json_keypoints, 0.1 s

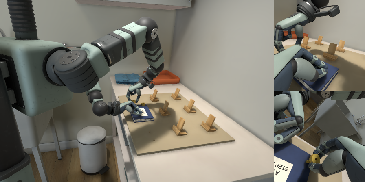R 476 -153 67, 1 0 -100, -45 90 0, 18, tips 13 24 104, 20 54 105, 5 54 105, -9 36 47. L 398 -243 57, 34 -82 -46, -94 -25 -24, 0, tips 11 -33 104, 18 -40 105, 3 -41 105, -10 -41 101. Base. Camera -233 -599 472, 79 48 -38, 53 -85 4
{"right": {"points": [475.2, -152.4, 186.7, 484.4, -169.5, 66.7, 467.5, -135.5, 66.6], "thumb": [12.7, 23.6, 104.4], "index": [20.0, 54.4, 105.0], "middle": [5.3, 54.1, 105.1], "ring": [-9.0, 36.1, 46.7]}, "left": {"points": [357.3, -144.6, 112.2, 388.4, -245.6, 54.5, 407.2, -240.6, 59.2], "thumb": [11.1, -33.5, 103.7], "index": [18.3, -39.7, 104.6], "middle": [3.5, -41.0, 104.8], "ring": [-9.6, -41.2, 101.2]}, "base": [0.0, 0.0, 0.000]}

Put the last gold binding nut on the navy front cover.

{"right": {"points": [476.0, -152.6, 185.6, 481.8, -163.1, 65.7, 471.4, -142.2, 65.6], "thumb": [12.8, 34.7, 101.4], "index": [19.1, 48.2, 103.2], "middle": [5.5, 47.9, 103.1], "ring": [-8.5, 35.7, 47.1]}, "left": {"points": [357.3, -145.1, 106.3, 387.7, -245.9, 47.9, 406.5, -240.9, 52.6], "thumb": [12.0, -36.6, 102.8], "index": [17.9, -40.8, 104.1], "middle": [3.6, -39.7, 104.6], "ring": [-10.3, -42.8, 102.3]}, "base": [-0.1, 0.0, 0.000]}
